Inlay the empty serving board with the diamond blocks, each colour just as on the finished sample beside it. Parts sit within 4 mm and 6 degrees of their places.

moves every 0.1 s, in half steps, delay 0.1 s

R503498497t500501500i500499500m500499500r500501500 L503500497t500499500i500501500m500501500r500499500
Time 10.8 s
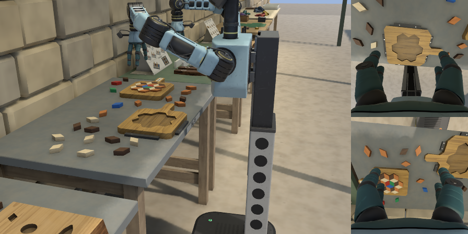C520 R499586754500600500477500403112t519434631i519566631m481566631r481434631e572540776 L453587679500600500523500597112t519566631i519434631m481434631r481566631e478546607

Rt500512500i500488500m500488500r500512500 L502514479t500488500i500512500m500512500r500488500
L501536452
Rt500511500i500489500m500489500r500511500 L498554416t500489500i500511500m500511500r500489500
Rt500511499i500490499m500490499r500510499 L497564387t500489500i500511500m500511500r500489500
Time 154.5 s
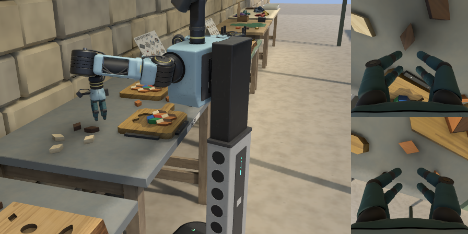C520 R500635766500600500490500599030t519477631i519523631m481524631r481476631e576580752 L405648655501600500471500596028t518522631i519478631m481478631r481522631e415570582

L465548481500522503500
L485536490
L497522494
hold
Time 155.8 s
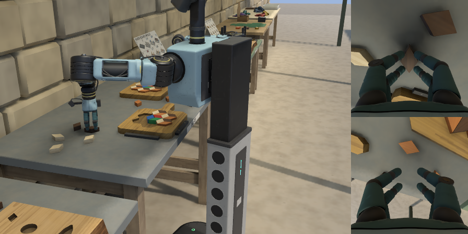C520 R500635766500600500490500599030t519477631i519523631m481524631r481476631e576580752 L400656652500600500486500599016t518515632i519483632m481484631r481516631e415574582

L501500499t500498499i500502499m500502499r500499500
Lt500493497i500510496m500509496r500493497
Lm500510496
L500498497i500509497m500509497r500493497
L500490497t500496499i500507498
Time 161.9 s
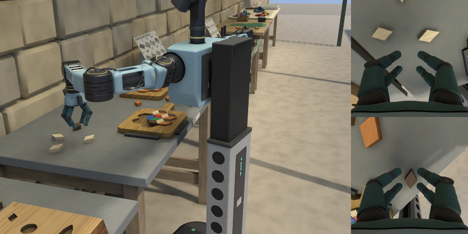C520 R512646749500600500595500530030t519477631i519523631m481524631r481476631e587576745 L396635604501600501577499564032t518524632i519476631m481476631r481523631e437578539

L491500481
hold
hold
L501500499
hold
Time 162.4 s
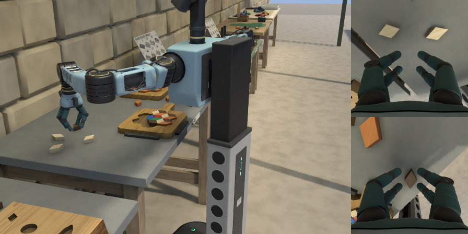C520 R512646749500600500595500530030t519477631i519523631m481524631r481476631e587576745 L394635602500600500577500564032t518524632i519476631m481476631r481523631e437578539

hold
hold
R503500497
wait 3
R501464499
R501434499
R501436499
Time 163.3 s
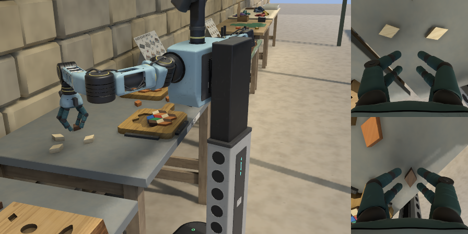C520 R512641749500600500595500530030t519477631i519523631m481524631r481476631e588575744 L394635602500600500577500564032t518524632i519476631m481476631r481523631e437578539

hold
hold
hold
hold
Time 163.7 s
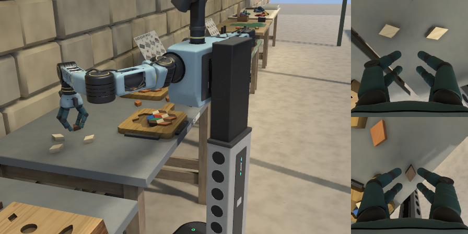C520 R512637749500600500595500530030t519477631i519523631m481524631r481476631e588574744 L394635602500600500577500564032t518524632i519476631m481476631r481523631e437578539

B499500500
B492500499
B482501497
B478502497
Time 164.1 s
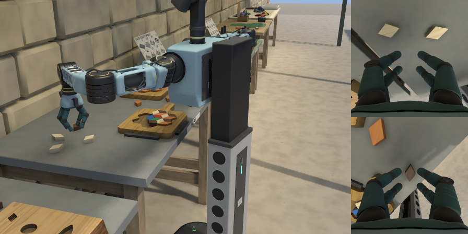C520 R514638748500600500596500530030t519477631i519523631m481524631r481476631e592574742 L396635601501600500577500564032t518524632i519476631m481476631r481523631e440578537

B484501498
R501498499
hold
hold
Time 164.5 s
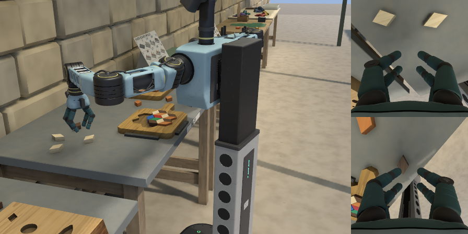C520 R520637744499600500596501529030t519477631i519523631m481524631r481476631e595574739 L401635598500600500577500564032t518524632i519476631m481476631r481523631e443578535

hold
hold
hold
hold
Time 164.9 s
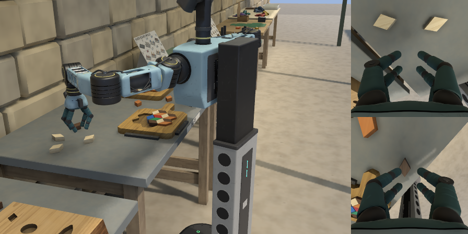C520 R519637745500600500596500529030t519477631i519523631m481524631r481476631e595574739 L400635598500600500577500564032t518524632i519476631m481476631r481523631e443578535

hold
R490526496500504500500
R483548488500506500500
R482554484500508500500
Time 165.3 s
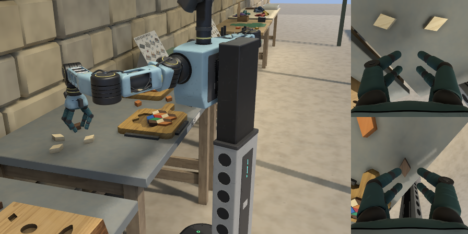C520 R517641744500600500596500528030t519477631i519523631m481524631r481476631e593575741 L400635599500600500577500564032t518524632i519476631m481476631r481523631e443578535

R483542485500506500500
R489524491
hold
R500502497
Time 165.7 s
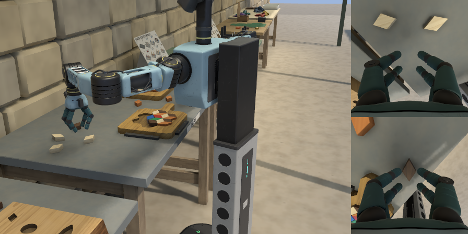C520 R515647742500600500597500525030t519477631i519523631m481524631r481476631e590577743 L400635599500600500577500564032t518524632i519476631m481476631r481523631e443578535

hold
hold
R501524499t500501500i500499500m500499500
R500546497t500504499i500493498m500494498r500505499
R502554496t500501500i500499500m500498500r500502500
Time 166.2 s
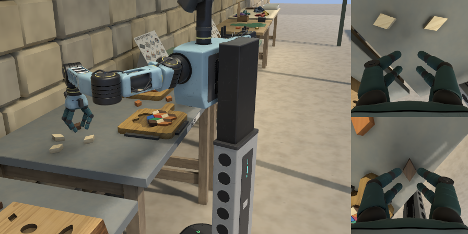C520 R515649742500600500597500525029t519477631i519523631m481524631r481476631e590578743 L400635599500600500577500564032t518524632i519476631m481476631r481523631e443578535

R503542497
R503524497
hold
hold
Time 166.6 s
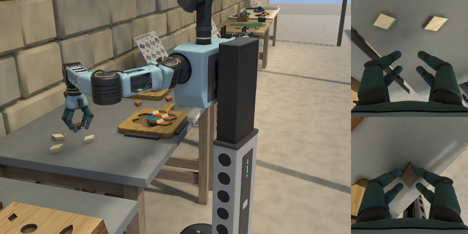C520 R515656742500600500597500525027t519478631i519521631m481522631r481478631e588579744 L400635599500600500577500564032t518524632i519476631m481476631r481523631e443578535

hold
Rt500505500i500494500m500495500r500504500
R501500501500502500500
Rt500505500m500495500r500504500
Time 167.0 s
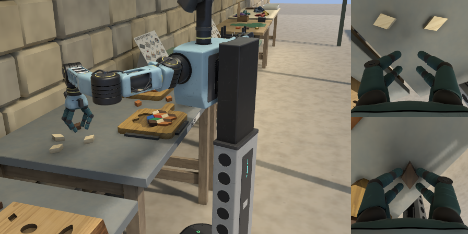C520 R515656742500600500597500525020t519481631i519518631m481519631r481480631e588579744 L400635599500600500577500564032t518524632i519476631m481476631r481523631e443578535

Rt500505500i500494500m500495500r500504500
R501500499t500505500i500494500m500495500r500504500
Rt500503500i500494500m500495500r500504501
Rt500500499i500500499m500500499r500504500
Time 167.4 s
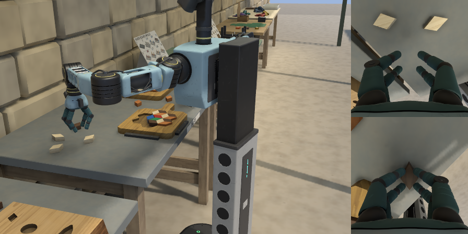C520 R515656742500600500597500524014t519485632i519515632m481515632r481484632e588579744 L400635599500600500577500564032t518524632i519476631m481476631r481523631e443578535

Rt500504499i500494498m500495498r500503499
Rt500508497i500489495m500490496r500508496
Rt500507498i500489496r500507497
R501488499
R500476497t500504499r500504499
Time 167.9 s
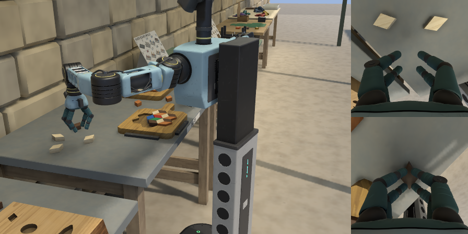C520 R515655742500600500597500524005t519489630i519510630m481511630r481488630e589579744 L400635599500600500577500564032t518524632i519476631m481476631r481523631e443578535

R493454493500496500500t500505498i500492497m500493497r500506498
R483438485500492500500t500506498i500491496m500492497r500508497
R463434467500486500500t500507497i500490495m500491496r500509496
R440440446500482500500i500488495m500489496r500510496
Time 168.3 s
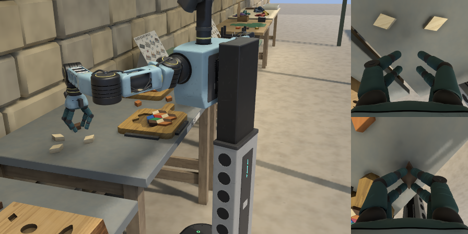C520 R512646740500600500596500528005t519489630i519510630m481511630r481487630e587579745 L400635599500600500577500564032t518524632i519476631m481476631r481523631e443578535

R420460427500478500500t499508496i500487494m500488495r500512495
R404478414500476500500t499509496i500486493m500487494r500513494
R399492406500476500500t499510496i500485493m500486494r500514494e358550533
R399498403500478500500t499507497i500489495m500490495r500510495
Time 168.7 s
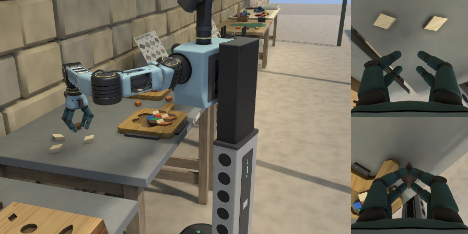C520 R496641726500600500591500541005t519489630i519510630m481510630r481487630e568588751 L400635599500600500577500564032t518524632i519476631m481476631r481523631e443578535

R402500400499478501500t499508497i500488495m500489495r500511495
R405500397499476501500t499509496i500486493m500487494r500513494
R408498394499476501500t499510496i500484493m500485493r500515494
R409500393500476503500i500483492m500484493r500516493
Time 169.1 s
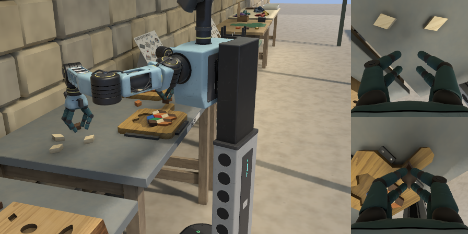C520 R479641708501600500584499554005t519489630i519510630m481510630r481487630e541594751 L400635599500600500577500564032t518524632i519476631m481476631r481523631e443578535

R416504398500478503500
R427510406500478503500t499511495m500484492
R442516425499482501500
R459518445499486501500
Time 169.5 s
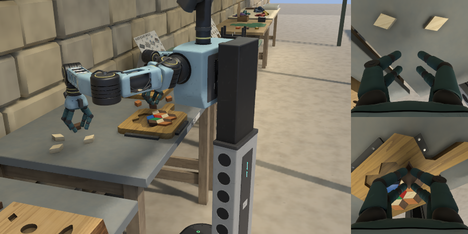C520 R465642692501600501577499564005t519489630i519510630m481510630r481487630e521597742 L400635598500600500577500564032t518524632i519476631m481476631r481523631e443578535

R478512468
R492506488
Rt499509496i500486493m500487494r500513494
Rt499507497i500489495m500490495r500510496
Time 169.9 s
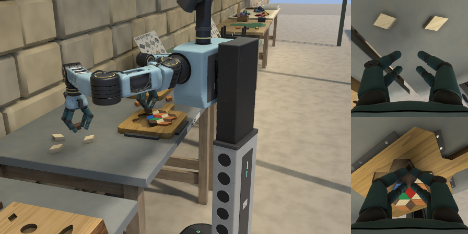C520 R462644688501600500574499567005t519489630i519510630m481510630r481487630e517598740 L400635598500600500577500564032t518524632i519476631m481476631r481523631e443578535

L503498500
hold
hold
R504500502
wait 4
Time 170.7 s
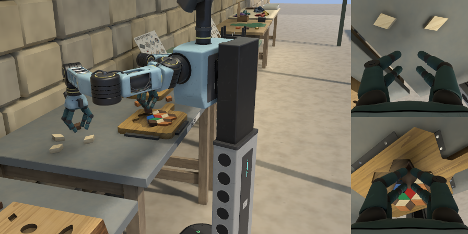C520 R462644688500600500575500567005t519489630i519510630m481510630r481487630e517598740 L400635598500600500577500564032t518524632i519476631m481476631r481523631e443578535

R503500503
R503502503
R503506503
R504510502
R503512500
R504510499
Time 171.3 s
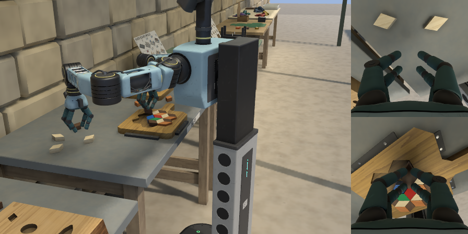C520 R462645688500600500575500567005t519489630i519510630m481510630r481487630e518599740 L400635598500600500577500564032t518524632i519476631m481476631r481523631e443578535

R507508496
R507508496
R506508497
R504510499
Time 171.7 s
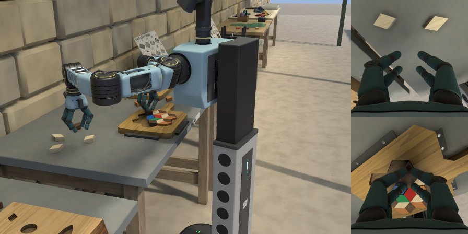C520 R462647688500600500575500567005t519489630i519510630m481510630r481487630e518600740 L400635598500600500577500564032t518524632i519476631m481476631r481523631e443578535

R503512500
R503512503
R506510506
hold
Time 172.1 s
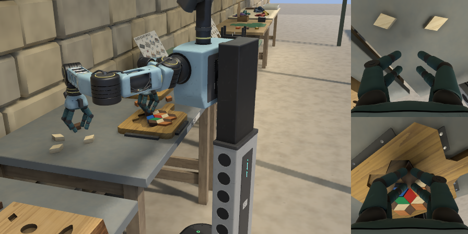C520 R463649688500600500575500567005t519489630i519510630m481510630r481487630e518600740 L400635598500600500577500564032t518524632i519476631m481476631r481523631e443578535

hold
Rt499509497i500487494m500488495r500512495
Rt499510496i500485493m500486494r500514494
Rt499511495i500483491m500484492r500516492
hold
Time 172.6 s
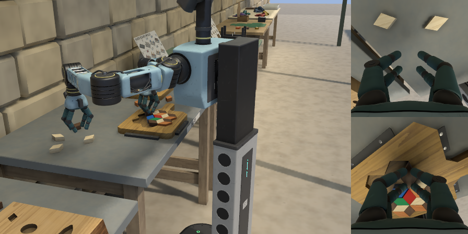C520 R463650688500600500574500567005t519488630i519509630m481510630r481487630e519600740 L400635598500600500577500564032t518524632i519476631m481476631r481523631e443578535

Rt499508497i500488494m500489495r500512495
R504502504t499499499i500500498m500500498r500502498
Rt500491501i500510501m500510501r500493501
Rt500490501i500513501m500512501r500491501
R503490500t500491501i500512502m500511502r500491502
R503476500t500496500r500495501
